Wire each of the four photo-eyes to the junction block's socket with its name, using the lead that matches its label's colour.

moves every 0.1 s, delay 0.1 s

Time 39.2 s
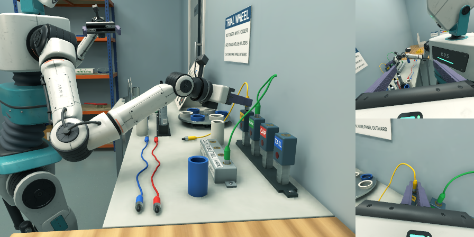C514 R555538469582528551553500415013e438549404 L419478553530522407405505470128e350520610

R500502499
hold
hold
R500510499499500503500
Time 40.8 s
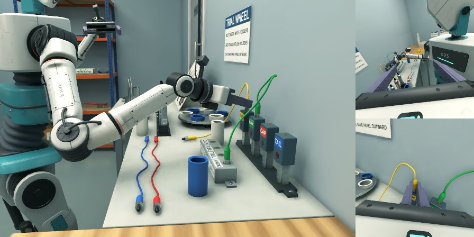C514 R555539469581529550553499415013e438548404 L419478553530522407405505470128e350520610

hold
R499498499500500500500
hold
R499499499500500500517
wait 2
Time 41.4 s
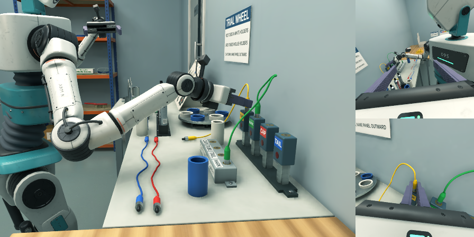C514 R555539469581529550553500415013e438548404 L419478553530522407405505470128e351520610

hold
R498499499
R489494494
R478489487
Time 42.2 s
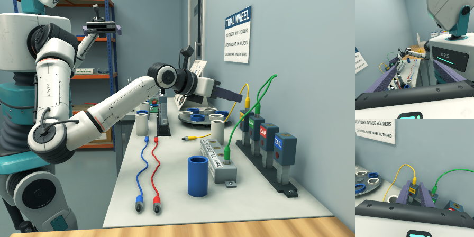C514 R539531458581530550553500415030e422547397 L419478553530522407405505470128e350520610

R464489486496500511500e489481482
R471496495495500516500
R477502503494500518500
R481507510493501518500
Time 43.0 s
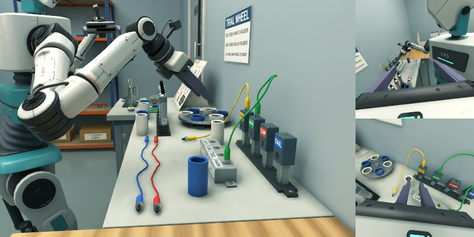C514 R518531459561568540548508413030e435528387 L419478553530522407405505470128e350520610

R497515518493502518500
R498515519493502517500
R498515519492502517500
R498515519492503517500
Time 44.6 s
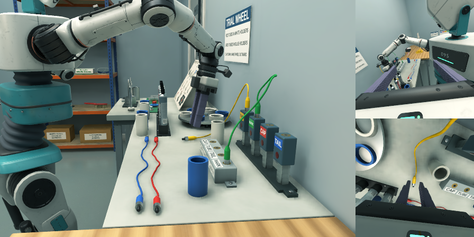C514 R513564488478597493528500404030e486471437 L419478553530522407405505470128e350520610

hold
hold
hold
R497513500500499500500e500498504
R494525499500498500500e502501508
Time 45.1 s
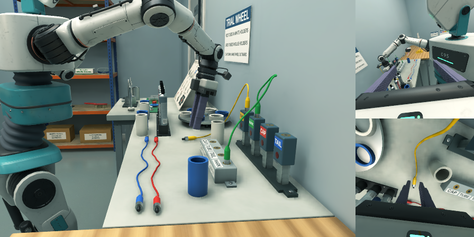C514 R513565488479598494528500404030e486470438 L419478553530522407405505470128e350520610

R494525499e502505504
R495519499e502506502
R497510499e501503501
R499503500
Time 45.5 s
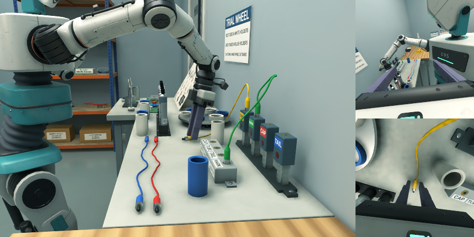C514 R510575488478597493530500404030e487472440 L419478553530522407405505470128e350520610

hold
hold
hold
R500500500500500500470
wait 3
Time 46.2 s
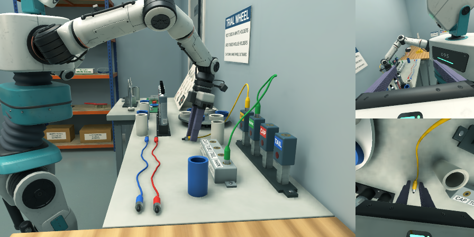C514 R510575488479597493529500404020e487472440 L419478553530522407405505470128e350520610

hold
hold
R501492500
R501478499501500499500
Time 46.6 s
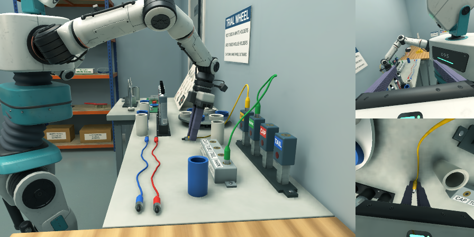C514 R510575488479597493529500404013e487472440 L419478553530522407405505470128e350520610

R502468495503500495500
R504465489505499488500
R506469485506499484500
R507475483506499483500
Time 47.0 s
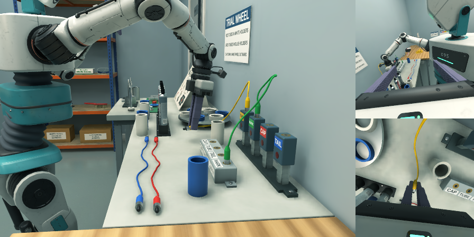C514 R512563486488599498530502405013e482466429 L419478553530522407405505470128e350520610

R508481483506499484500e480519451
R507485483505499486500
R506488484505499487500e483556459
R505490487504499488500e485581468
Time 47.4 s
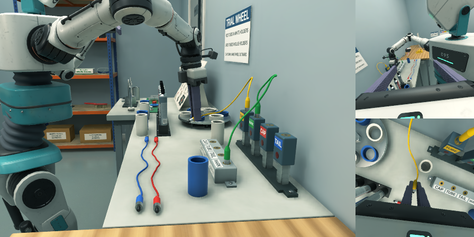C514 R515554478513599508532504405013e473474406 L419478553530522407405505470128e350520610

R505493489503499489500e488584487
R505494489503500490500e485566495
R504494485503500490500
R506493481504500487500
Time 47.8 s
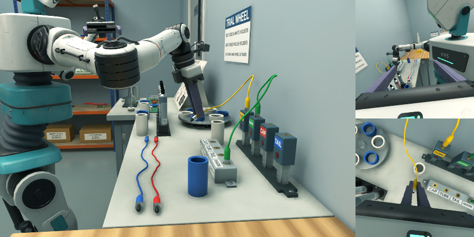C514 R517550473529594516534505406013e466509398 L419478553530522407405505470128e350520610

R507492478505500484500
R507492476506500483500
R507492476506500482500
R507493477506500482500
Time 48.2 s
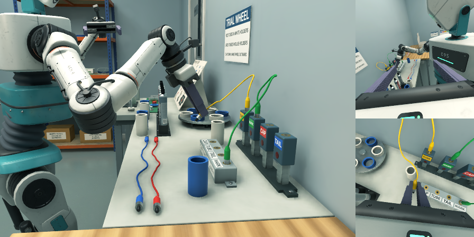C514 R520546463553581525536505407013e445536396 L419478553530522407405505470128e350520610

R507493477506499482500
R506494477505499482500
R506495477506500482500
R506496477506500482500
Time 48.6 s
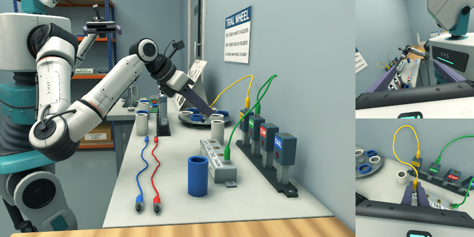C514 R522543454570564531538503408013e427547398 L419478553530522407405505470128e350520610

R506497477506500482500
R507500477506500482500
R507507480506500482500
R506519487505500485500e466507518
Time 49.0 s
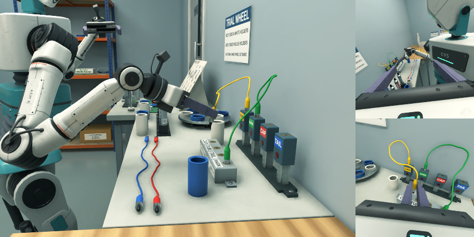C514 R525542443584540537539502408013e405555406 L419478553530522407405505470128e350520610

R505527494503501489500e476504515
R504525498501501494500
R502518500
hold
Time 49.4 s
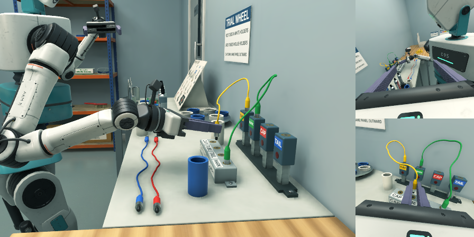C514 R528553439590523538539500408013e394557413 L419478553530522407405505470128e350520610

hold
R500500500
hold
hold
R500504500501500500500
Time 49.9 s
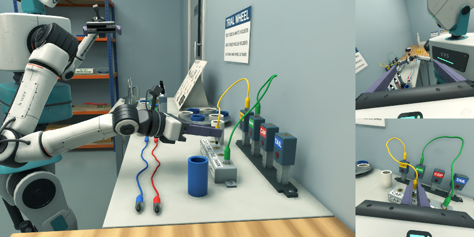C514 R528554440590523538539500408013e394557413 L419478553530522407405505470128e350520610

R500507500
R500509500501500499500
R500508500
R500508500500500500500
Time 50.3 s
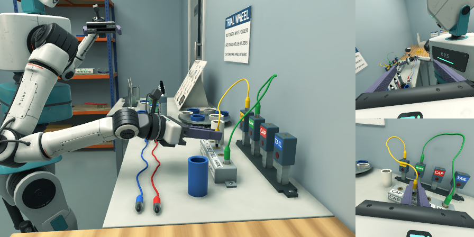C514 R528557439590522538539501408013e393557413 L419478553530522407405505470128e350520610

R500510501
R500513501499499502500
R500516501499499504500
R501519501
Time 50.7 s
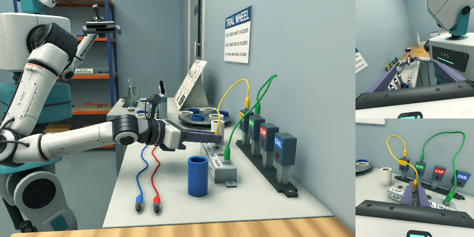C514 R528559439590520538539500408013e393557414 L419478553530522407405505470128e350520610

R501521501499500505500
R501521501
hold
R500512501499499504500
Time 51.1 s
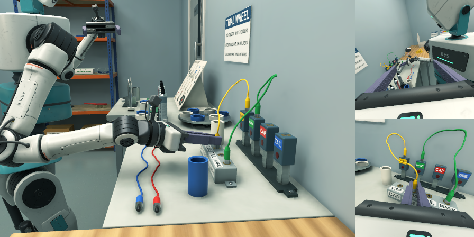C514 R528560439590521537538500408013e393557414 L419478553530522407405505470128e350520610

R500507500500499503500
R500503500500499502500
R500500501500499501500
R500499501
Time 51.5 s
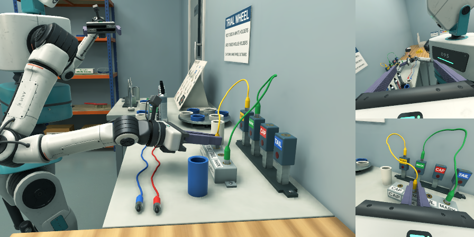C514 R528560439590521538539500408013e393557414 L419478553530522407405505470128e350520610

hold
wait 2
R500499500500500500517
hold
hold
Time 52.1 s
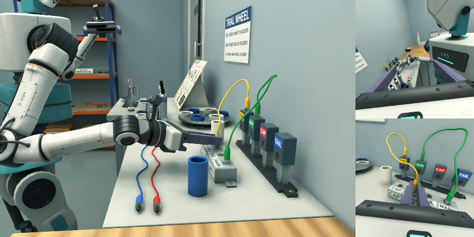C514 R528560439590522538539500408013e393557413 L419478553530522407405505470128e350520610

hold
hold
hold
R498499499
R488494495
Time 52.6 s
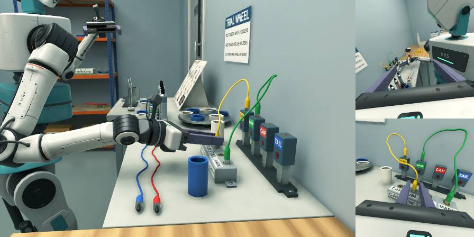C514 R528560439590522538539500408030e393557413 L419478553530522407405505470128e350520610

R478489490
R471487485495500502500
R471487482490500504500
R477491483486500505500
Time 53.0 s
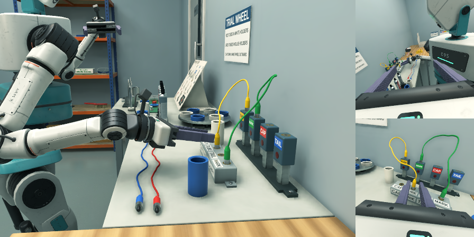C514 R519556435590524537539498408030e385552411 L419478553530522407405505470128e350520610

R484495486484499506500
R488497487483498507500
R489497487483498507500e502491488
R489498487484498507500e506501496
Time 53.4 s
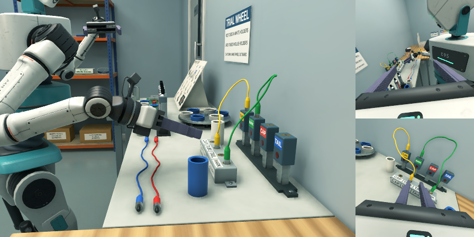C514 R511553428586540531541480411030e380544404 L419478553530522407405505470128e350520610

R490498487484497507500e510503496
R491499487484497508500e512498491
R491500486485496508500e513497490
R491500485485495508500e514495488
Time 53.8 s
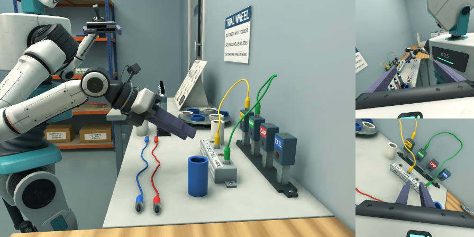C514 R506552422579558521549462422030e385543400 L419478553530522407405505470128e350520610

R491500485485495509500e517495488
R492501485485495509500e518494487
R492501485486495509500e519495488
R492501485486494510500e520494488
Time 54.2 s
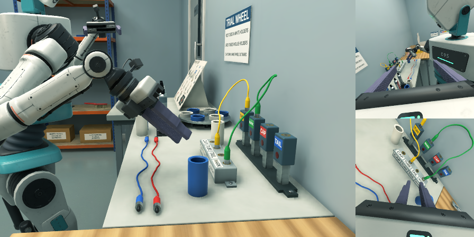C514 R502552415569572512561453436030e392541395 L419478553530522407405505470128e350520610

R493501485486493510500e522494489
R493502484486493511500e519489486
R493502484487493511500
R493502484488493511500
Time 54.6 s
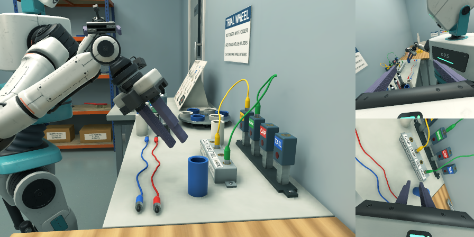C514 R498552408556583502574451454030e401536388 L419478553530522407405505470128e350520610

R492502484488493511500
R492502484489492512500e518489491
R493502484489492512500e520493494
R494502485490492512500
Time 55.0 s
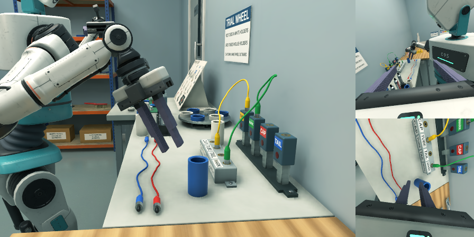C514 R495553402543590493585457469030e406530384 L419478553530522407405505470128e350520610

R493503485490491513500
R492503484490491513500
R492504485491492513500
R493505485492491513500
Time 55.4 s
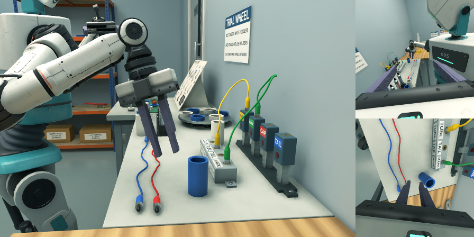C514 R492554395526595483595471487030e412523380 L419478553530522407405505470128e350520610

R493506484493491513500e512491497
R492509482493491514500e513498500
R492512481494492513500e508496499
R495517485496495509500e502497499
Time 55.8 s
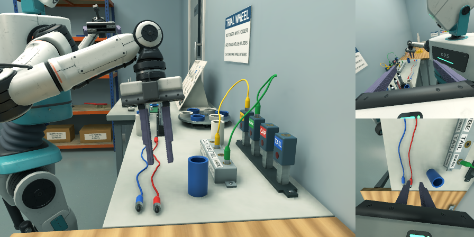C514 R489557387509596475600491503030e417518379 L419478553530522407405505470128e350520610

R497520490498497504500e497506502
R499513495e495507502
Re498503501
R500500500
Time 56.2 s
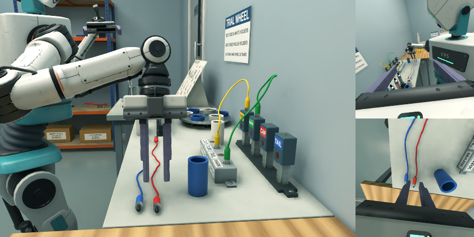C514 R487564382502596471600500509030e417519379 L419478553530522407405505470128e350520610

hold
hold
R500513496
R501525493499501500500
R501525492e496513505
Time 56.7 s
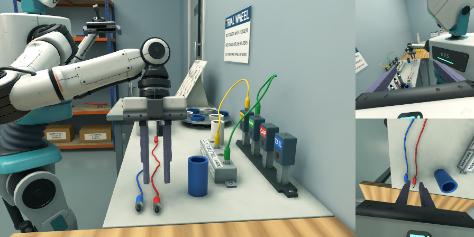C514 R487568381502596471600500509030e416520379 L419478553530522407405505470128e350520610

R500519494e496518507
R499511497e497511505
R500503500
hold
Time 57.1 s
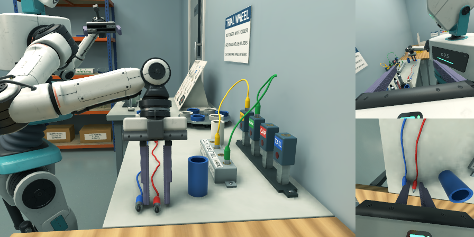C514 R488575379502595470600500508030e415525382 L419478553530522407405505470128e350520610

hold
R500500500
hold
hold
R500500500500500500470
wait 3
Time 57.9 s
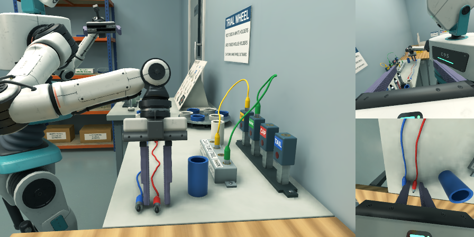C514 R488575379502595470600500508016e415525382 L419478553530522407405505470128e350520610

hold
hold
R500493500
R500480501
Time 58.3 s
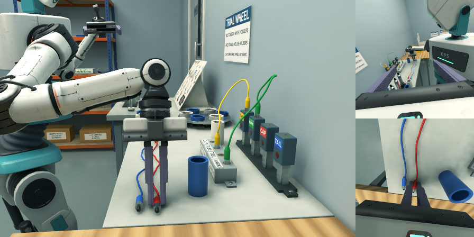C514 R488574379502595470600500508013e415525381 L419478553530522407405505470128e350520610

R503466505501501499500
R508456512503502497500
R513454521505503495500e520485495
R518457529507505492500e520478494
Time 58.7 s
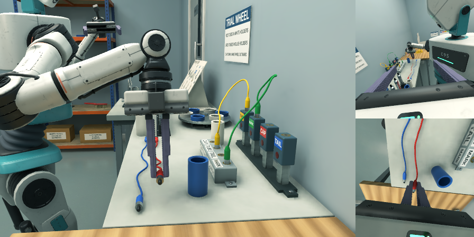C514 R491556384506597475600495505013e421520380 L419478553530522407405505470128e350520610

R521461534509506490500e521481497
R523464537511507489500e521488500
R525467539512508488500e523494503
R526467540513508488500e525497505
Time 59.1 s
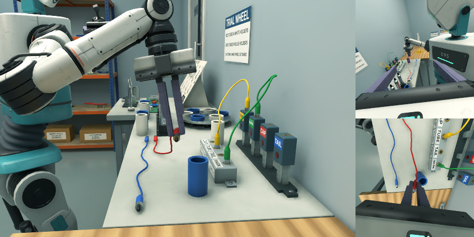C514 R501540401520597488597479492013e431514380 L419478553530522407405505470128e350520610

R525467540513508489500
R524467539514507489500
R524467539515507489500
R524467538515507490500
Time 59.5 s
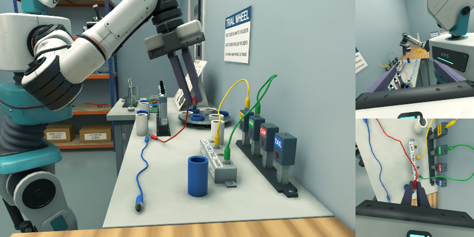C514 R510527416534594503592467477013e439513382 L419478553530522407405505470128e350520610

R525467538515507491500
R524468538515507491500
R523468538516507491500
R523467537516506492500
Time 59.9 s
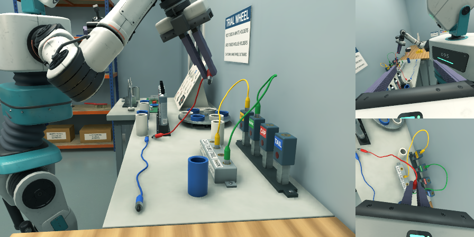C514 R521512434548586519583463459013e450509386 L419478553530522407405505470128e350520610

R524467537517506492500
R524468537517506492500e511488505
R521477537517505493500e505493502
R517494537518504494500e496503498
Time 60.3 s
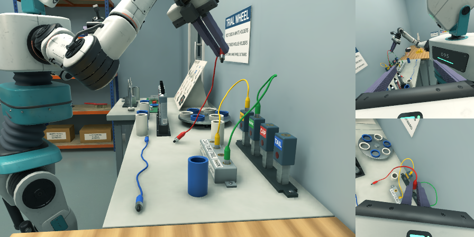C514 R531498450559573535575467443013e456504389 L419478553530522407405505470128e350520610

R509515527518504494500
R498536509518504494500
R489547496518503494500
R485549490517502495500
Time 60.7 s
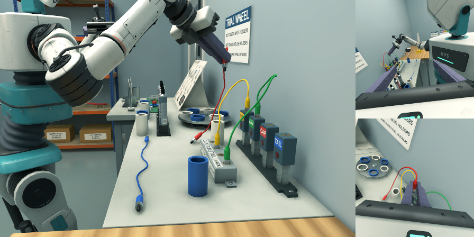C514 R534507459567556548568478430013e448512386 L419478553530522407405505470128e350520610

R485548490517501496500
R486549491517501497500e439545513
R488549491514501498500e445537517
R490550492511500498500e455531521
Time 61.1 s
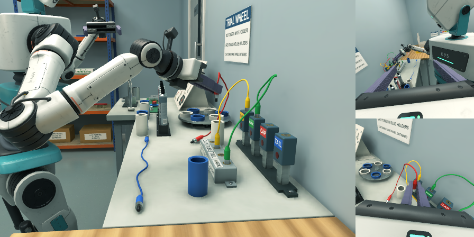C514 R527529455571538559566493425013e420535388 L419478553530522407405505470128e350520610

R494549496508500499500
R499545500505500500500
R502535502502500500500
R502524501
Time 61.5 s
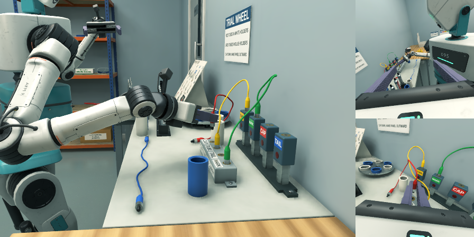C514 R526551454572529563565500424013e405548398 L419478553530522407405505470128e350520610

R501514500
hold
hold
hold
